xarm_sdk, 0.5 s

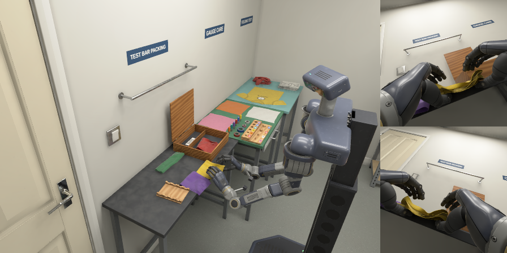R 527 -57 824, 84 47 -26, 29 0 96, 42, tips 15 19 124, 21 74 125, 4 77 125, -13 75 122, -27 77 109. L 531 32 822, 83 -48 -28, -31 0 -95, 42, tips 15 -20 124, 21 -76 125, 4 -78 125, -13 -75 122, -27 -76 109. Base. Camera 38 1206 1831, 43 -77 -48, -87 -49 1
right.set_servo_cartesian([527.0, -56.6, 824.4, 105.0, -8.0, 117.0])
right.set_gripper_position(370)
right.move_thumb(14.8, 19.0, 124.3)
right.move_index(20.9, 74.5, 125.5)
right.move_middle(4.0, 77.2, 125.3)
right.move_ring(-12.6, 75.1, 121.7)
right.move_little(-27.5, 77.2, 109.3)
left.set_servo_cartesian([531.4, 32.0, 822.2, -106.2, -8.4, -117.5])
left.set_gripper_position(373)
left.move_thumb(15.3, -19.9, 123.9)
left.move_index(20.7, -75.6, 125.1)
left.move_middle(3.7, -78.5, 125.2)
left.move_ring(-12.8, -74.5, 121.6)
left.move_little(-27.2, -76.4, 108.8)
base.move(0.0, 0.0, 0.0)

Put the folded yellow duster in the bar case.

right.set_servo_cartesian([526.2, -56.2, 829.0, 105.8, -8.0, 116.1])
right.set_gripper_position(292)
right.move_thumb(15.1, 22.7, 124.3)
right.move_index(20.9, 71.4, 125.3)
right.move_middle(4.0, 72.5, 125.2)
right.move_ring(-12.6, 71.1, 121.7)
right.move_little(-27.6, 72.9, 109.3)
left.set_servo_cartesian([530.4, 32.2, 827.1, -106.1, -8.4, -117.5])
left.set_gripper_position(289)
left.move_thumb(15.2, -24.2, 123.8)
left.move_index(20.7, -71.3, 125.1)
left.move_middle(3.7, -73.7, 125.1)
left.move_ring(-12.8, -71.2, 121.5)
left.move_little(-27.2, -73.1, 108.8)
base.move(0.0, 0.1, 0.0)
